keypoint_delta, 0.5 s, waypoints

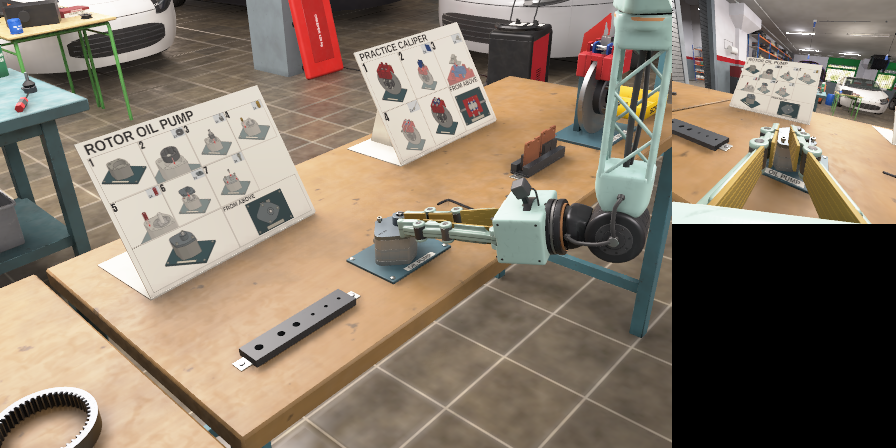R 108 555 1018, -87 18 46, 47 0 88, 20. Base. Camera 644, -3 47 88, 100 6 0

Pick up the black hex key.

R501483502502499503498500495 B500500500
